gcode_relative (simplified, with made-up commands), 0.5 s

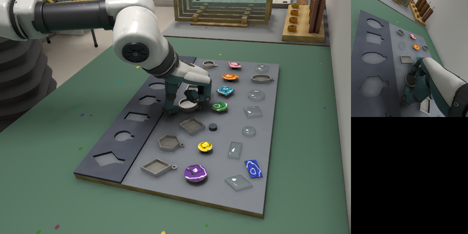R 524 -403 8, 0 0 -100, 92 40 0, 31, tips 16 15 107, 16 79 107, 6 44 75, -10 40 66, -22 39 60. Base. Camera 414 -938 380, 12 80 -59, 98 -20 -8

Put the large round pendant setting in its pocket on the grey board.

G91 G1 X1.7 Y-0.1 Z2.0 A0.0 B0.0 C0.0 S21.3
M100 (thumb) 1.1 6.8 -0.8
M100 (index) 1.1 -8.5 0.1
